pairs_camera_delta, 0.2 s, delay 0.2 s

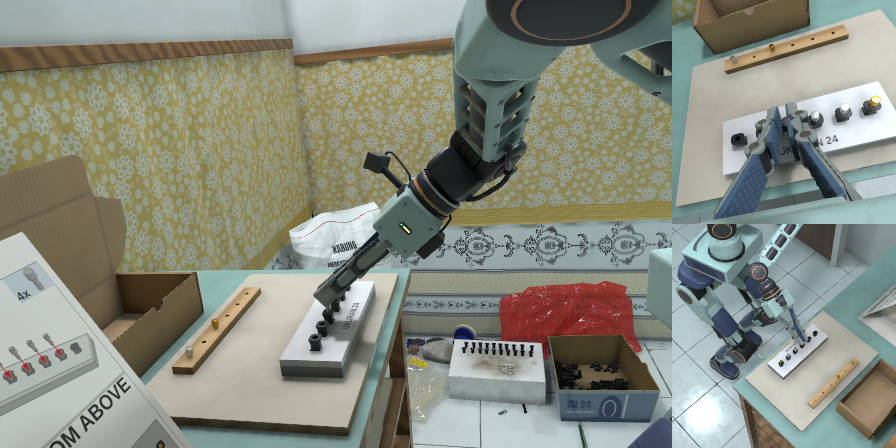R -7 89 769, -66 65 39, 24 -31 92, 9. Base. Camera 396, -11 -95 -29

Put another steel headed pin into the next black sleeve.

position x=+1 y=+6 z=+2 rotation rx=+0.0 ry=+0.0 rz=-0.1 grip=-9 | base forward=+0 left=+0 turn_left=+0.0
